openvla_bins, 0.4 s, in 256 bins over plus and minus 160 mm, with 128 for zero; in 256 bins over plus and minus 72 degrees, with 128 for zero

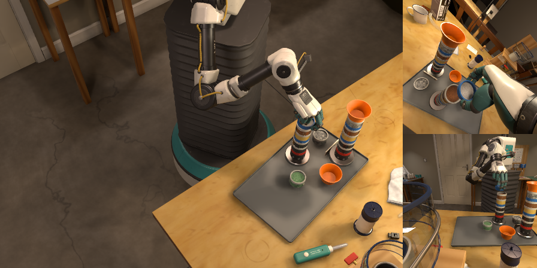R 348 -45 1566, 4 58 81, 73 54 -42, 50, tips 15 14 124, 24 79 125, 6 79 125, -11 43 56, -22 41 51. Base. Camera 2257, -3 -58 -82

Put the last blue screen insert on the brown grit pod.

131 122 138 127 127 127 92 128 128 128 128 128 128 128 128 128 128 128 128 128 128 128 128 128 128
